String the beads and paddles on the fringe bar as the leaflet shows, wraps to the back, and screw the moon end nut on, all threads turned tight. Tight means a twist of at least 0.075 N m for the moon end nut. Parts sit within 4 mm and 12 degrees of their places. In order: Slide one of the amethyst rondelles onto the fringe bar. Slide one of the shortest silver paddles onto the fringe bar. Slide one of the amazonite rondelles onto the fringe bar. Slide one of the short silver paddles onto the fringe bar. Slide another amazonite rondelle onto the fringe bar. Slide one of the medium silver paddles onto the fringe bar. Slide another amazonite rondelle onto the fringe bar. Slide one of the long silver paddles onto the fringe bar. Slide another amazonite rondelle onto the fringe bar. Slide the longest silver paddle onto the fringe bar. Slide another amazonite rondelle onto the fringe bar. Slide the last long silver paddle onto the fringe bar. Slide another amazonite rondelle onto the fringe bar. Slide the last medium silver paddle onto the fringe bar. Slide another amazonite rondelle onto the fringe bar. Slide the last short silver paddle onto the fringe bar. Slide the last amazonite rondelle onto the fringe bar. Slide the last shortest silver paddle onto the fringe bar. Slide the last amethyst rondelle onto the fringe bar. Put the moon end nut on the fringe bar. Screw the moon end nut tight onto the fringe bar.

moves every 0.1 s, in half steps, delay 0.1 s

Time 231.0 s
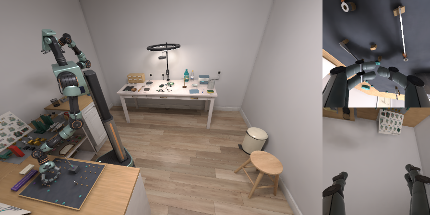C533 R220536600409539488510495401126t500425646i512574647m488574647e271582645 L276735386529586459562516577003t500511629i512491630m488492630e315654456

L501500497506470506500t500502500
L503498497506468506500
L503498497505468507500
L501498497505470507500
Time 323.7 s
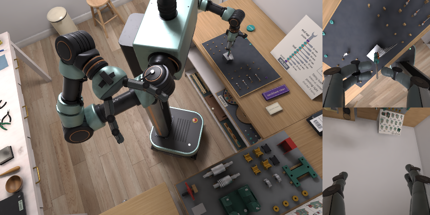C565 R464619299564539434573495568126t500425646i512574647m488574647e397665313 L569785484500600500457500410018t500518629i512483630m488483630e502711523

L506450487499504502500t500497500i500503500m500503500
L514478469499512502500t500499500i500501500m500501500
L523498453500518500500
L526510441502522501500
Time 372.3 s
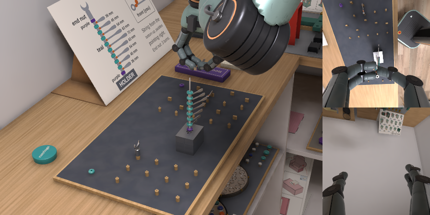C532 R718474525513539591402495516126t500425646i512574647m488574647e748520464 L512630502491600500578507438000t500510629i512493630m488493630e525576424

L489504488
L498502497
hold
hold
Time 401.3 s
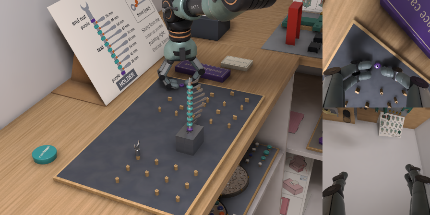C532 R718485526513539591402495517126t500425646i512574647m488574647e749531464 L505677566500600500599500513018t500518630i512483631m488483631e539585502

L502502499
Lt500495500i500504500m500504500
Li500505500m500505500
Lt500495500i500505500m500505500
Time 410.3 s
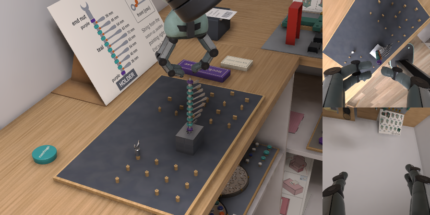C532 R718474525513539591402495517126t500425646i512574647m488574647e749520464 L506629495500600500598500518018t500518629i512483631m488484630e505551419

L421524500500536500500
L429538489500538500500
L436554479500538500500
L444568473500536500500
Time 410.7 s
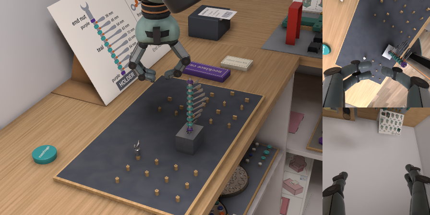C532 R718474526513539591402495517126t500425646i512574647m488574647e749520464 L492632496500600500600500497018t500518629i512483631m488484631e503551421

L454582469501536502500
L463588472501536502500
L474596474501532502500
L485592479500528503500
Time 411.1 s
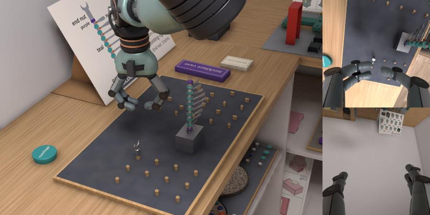C532 R718474525513539591402495516126t500425646i512574647m488574647e749520464 L480650489501600500595499468018t500518629i512483631m488484631e511562423

L494570485500520503500
L499546491500512503500
L499524496
L502508499500502500500
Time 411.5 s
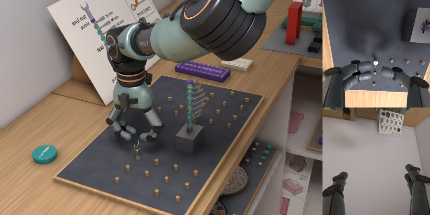C532 R718474525513539591402495517126t500425646i512574647m488574647e749520464 L478665486500600500589500454018t500518629i512483631m488484631e518572427

hold
L500500500
hold
hold
hold
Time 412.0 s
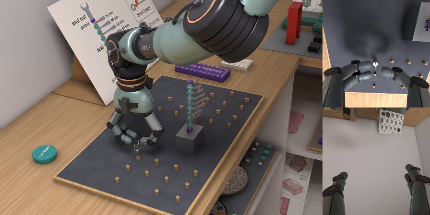C532 R718474525513539591402495517126t500425646i512574647m488574647e749520464 L478667486500600500589500454018t500518629i512483631m488484631e518573428

L501516502
L501532502
L501538502
L500532500
L502520499
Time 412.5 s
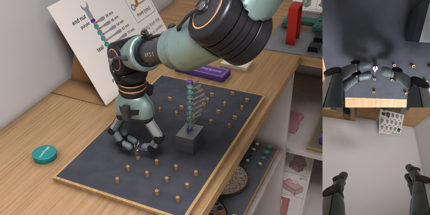C532 R718474525513539591402495517126t500425646i512574647m488574647e749520464 L478672486500600500589500454018t500518629i512483631m488484631e521576431

L501506502
hold
Lt500494500i500504500m500504500
Li500505500m500505500
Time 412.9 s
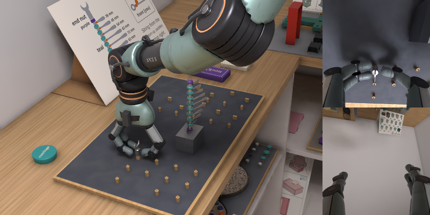C532 R718474525513539591402495517126t500425646i512574647m488574647e749520464 L478675486500600500589500454018t500518629i512483631m488484631e522577433

Lt500494500i500505500m500505500
Lt500496500i500505500m500505500
Lt500497500i500505500m500505500
Lt500497500i500505500m500505500
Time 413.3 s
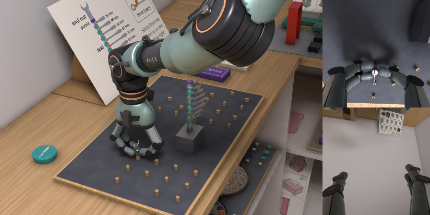C532 R718474525513539591402495517126t500425646i512574647m488574647e749520464 L478675486500600500589500454006t500512629i512489631m488489631e522577433

Lt500502500i500505500m500500499
Lt500500499i500501499m500501499
Lt500498497i500501498m500503498
L500500500t500497498i500499499m500502499
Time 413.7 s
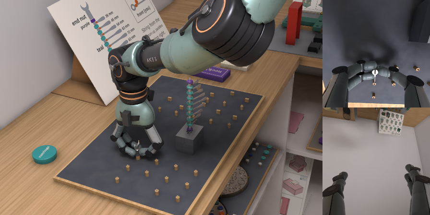C532 R718474525513539591402495517126t500425646i512574647m488574647e749520464 L478674486500600500589500454003t500512630i512493631m488490631e522577433

Lm500502499
Lt500498500
Li500501500
hold
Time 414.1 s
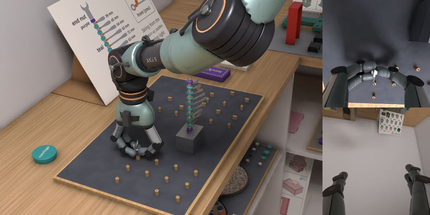C532 R718474525513539591402495517126t500425646i512574647m488574647e749520464 L478675486500600500589500454002t500510629i512492630m488491630e522577433

Lm500502499
L500496500
L500482500
L501464502m500503499
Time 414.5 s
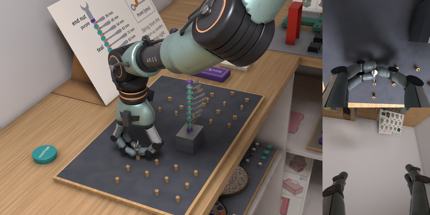C532 R718474525513539591402495517126t500425646i512574647m488574647e749520464 L478674486500600500589500454002t500510629i512492630m488491630e522577433

L509436509501500502500
L519414516500500503500
L526404523500500503500t500498499i500502499
L532402528500500503500t500497499
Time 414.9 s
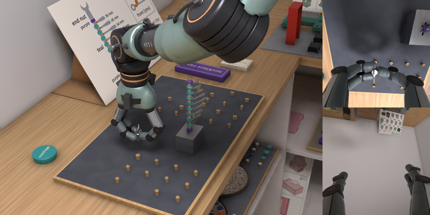C532 R718474525513539591402495517126t500425646i512574647m488574647e749520464 L479662488499600500589501454002t500510629i512492630m488491631e518571426

L536402531500500503500
L540402533500500503500i500502499
L552410529500500503500m500503498
L566422524500500503500
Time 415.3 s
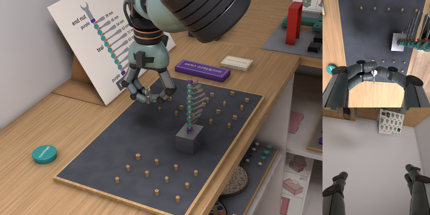C532 R718474525513539591402495517126t500425646i512574647m488574647e749520464 L486644493496600500588504453001t500510629i512493630m488491631e509559421

L579442515500500503500
L582464505501500502500
L570486499501500502500m500503499
L548498498t500498499
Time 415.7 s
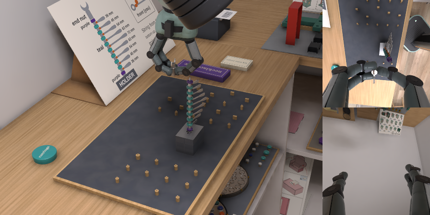C532 R718474526513539591402495517126t500425646i512574647m488574647e749520464 L502629497493600501588506453000t500510629i512493630m488491630e508555419

L523504498
L507504500
hold
hold
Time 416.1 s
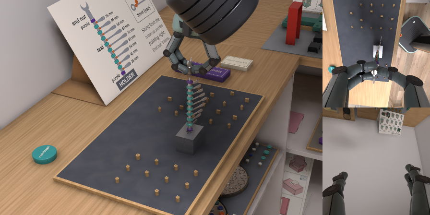C532 R718474525513539591402495517126t500425646i512574647m488574647e749520464 L509630496492600501588507453000t500510629i512493630m488491631e512560418

L500500500
hold
hold
L500500500500502500500
L500504500500506500500
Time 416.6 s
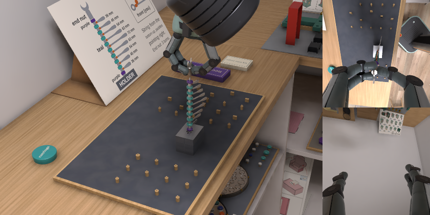C532 R718474525513539591402495517126t500425646i512574647m488574647e749520464 L509630496493600501588507453000t500510629i512493630m488491631e513561418

L500506500500508500500
L500506500500508500500
L500506500
L503508500500504500500
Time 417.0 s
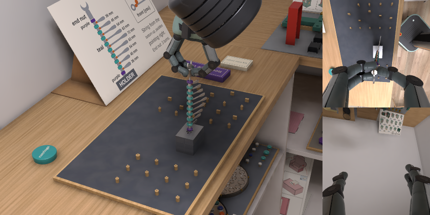C532 R718474525513539591402495517126t500425646i512574647m488574647e749520464 L509631496493600501586507449000t500510629i512493630m488491631e513561417

L501508502
L500506500
L500504500
hold
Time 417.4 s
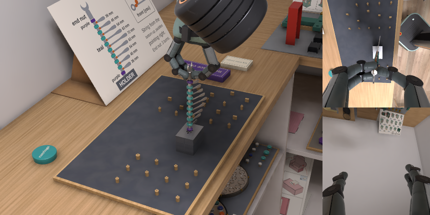C532 R718474525513539591402495517126t500425646i512574647m488574647e749520464 L509633496493600501585507448000t500510629i512493630m488491631e515563417

hold
L497502500500544500500
L496502498499588498500
L498500497499608498500
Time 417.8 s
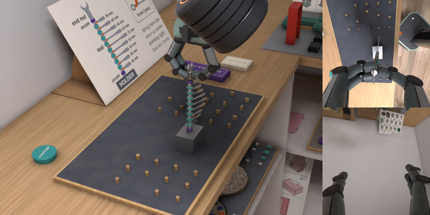C532 R718474525513539591402495517126t500425646i512574647m488574647e749520464 L509633496493600502579507439000t500510629i512493630m488492631e515563417

L497500500499608498500
L497500500499608498500m500502499
L496500501499612498500
L497500502497610500500
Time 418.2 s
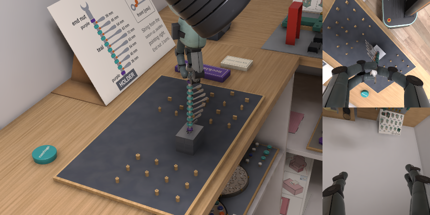C532 R718474525513539591402495517126t500425646i512574647m488574647e749520464 L509633496496600505523506403000t500510629i512493630m488493630e510556416

L498500501497610500500
L498500501497610500500
L497500502497612500500
L498500504498610501500
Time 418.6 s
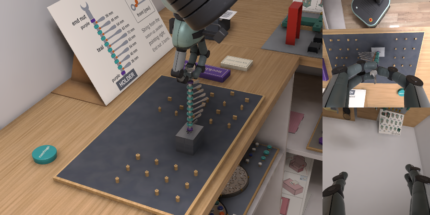C532 R718474525513539591402495517126t500425646i512574647m488574647e749520464 L508633496501600505447504415000t500510629i512493630m488493630e508555417

L500500503498610501500
L500500503500610503500
L498500504500610503500
L501500504500608503500
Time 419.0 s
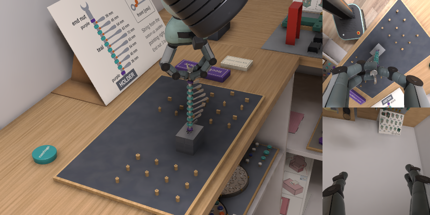C532 R718474525513539591402495517126t500425646i512574647m488574647e749520464 L508633496503600502402503478000t500510629i512493630m488493630e510558418

L501500504500610503500
L502500503500608503500
L501498502500612503500
L502498503501610502500
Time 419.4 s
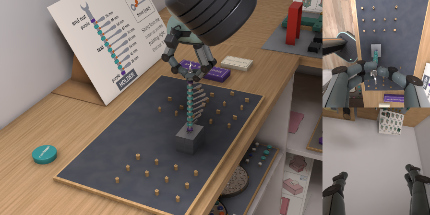C532 R718474525513539591402495517126t500425646i512574647m488574647e749520464 L508633497501600500415501553000t500510629i512493630m488493630e512562419

L502500503501602502500t500497498
L501500502501566502500t500499499i500499500m500499500
L500498500500528500500t500503500i500495501m500495501
Lt500506501i500492501m500492501
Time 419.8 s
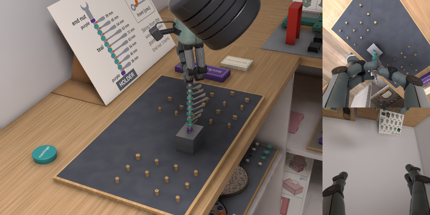C532 R718474525513539591402495517126t500425646i512574647m488574647e749520464 L508633498500600500476500597000t500510629i512493630m488493630e513563419

L500500500500500500500t500506500i500493500
Lt500504500i500494500m500494500
Lm500495500
Li500496500
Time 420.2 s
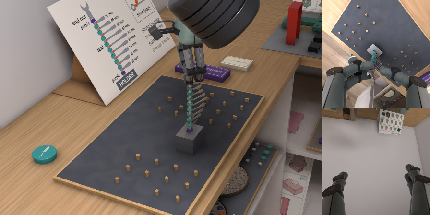C532 R718474525513539591402495517126t500425646i512574647m488574647e749520464 L508633498500600500478500598013t500516629i512486630m488486631e513563419

Li500500501m500499500
Li500501500m500502500
Li500502500
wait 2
L500498500500456500500
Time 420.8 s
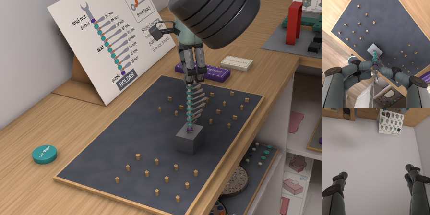C532 R718474525513539591402495517126t500425646i512574647m488574647e749520464 L508633497500600500478500598015t500516629i512484631m488485631e513563419

L497498500500410500500
L497500500500388500500
L499500498500390500500
L500500497500390500500
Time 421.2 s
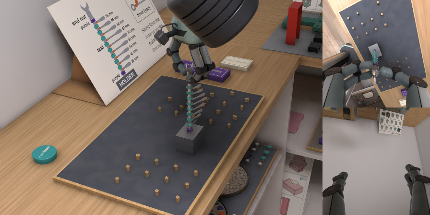C532 R718474525513539591402495517126t500425646i512574647m488574647e749520464 L508633497500600500441500581014t500516629i512485631m488485630e513562419

L500498497500390500500
L500498497500386500500
L500500497500388500500
L500500497500388500500
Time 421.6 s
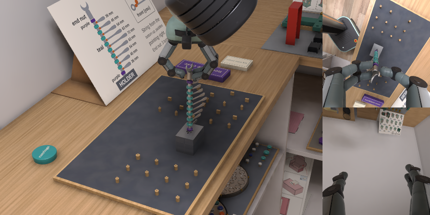C532 R718474525513539591402495517126t500425646i512574647m488574647e749520464 L508633497500600500400500504014t500516629i512485631m488485630e512561419

L500498497500390500500
L502498499500386500500
L502500499500388500500
L503500500500386500500
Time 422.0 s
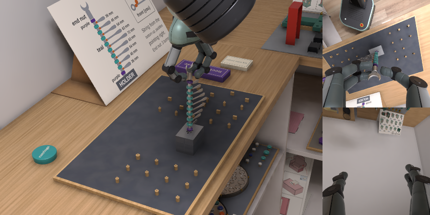C532 R718474525513539591402495517126t500425646i512574647m488574647e749520464 L508633496500600500428500431014t500516629i512485631m488485630e512560418

L504498499500386500500
L504498499500388500500
L503500500500390500500
L503500500500390500500
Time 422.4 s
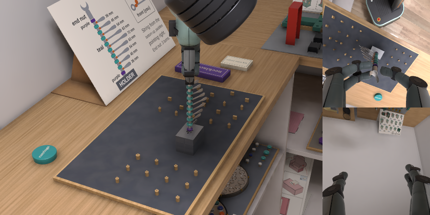C532 R718474525513539591402495517126t500425646i512574647m488574647e749520464 L508633496500600500492500400014t500516629i512485631m488485630e512560418

L502498503500388500500
L502498503500388500500
L502500503500388500500
L501500502500388500500
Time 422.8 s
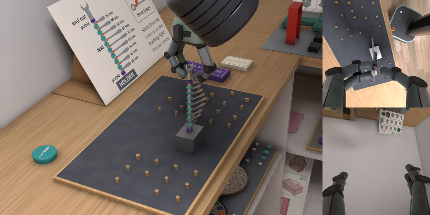C532 R718474525513539591402495517126t500425646i512574647m488574647e749520464 L509633496500600500573500432014t500516629i512485631m488485630e513561418

L500500503501388502500
L500500503501388502500
L501500504500394500500
L500498503500432500500
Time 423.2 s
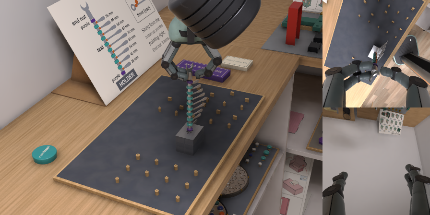C532 R718474525513539591402495517126t500425646i512574647m488574647e749520464 L509633497500600500600500506014t500516629i512485631m488485630e513562418

hold
L500498500500496500500
Lt500497500i500504500m500504500
Lt500496500i500505500m500505500
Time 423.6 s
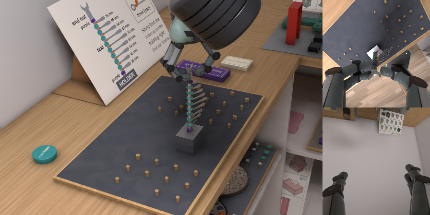C532 R718474525513539591402495517126t500425646i512574647m488574647e749520464 L509633497500600500594500535014t500516629i512485631m488485630e514562419

Lt500496500i500505500m500505500
Lt500496500i500505500m500505500
Lt500497500i500505500m500505500
Lt500497500i500505500m500505500
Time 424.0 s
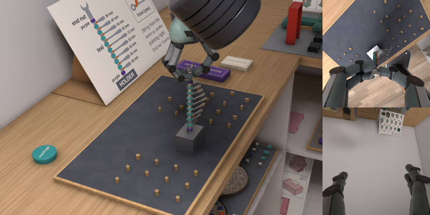C532 R718474525513539591402495517126t500425646i512574647m488574647e749520464 L509633497500600500594500535003t500511629i512491631m488491631e513562419

Lt500500499i500501499m500500499
Lt500499498i500501498m500501498
L500500500500508500500t500498498i500501498
L502500499500546500500t500497499i500503499m500503499
L502498499500586500500t500497499
L500498497500606500500
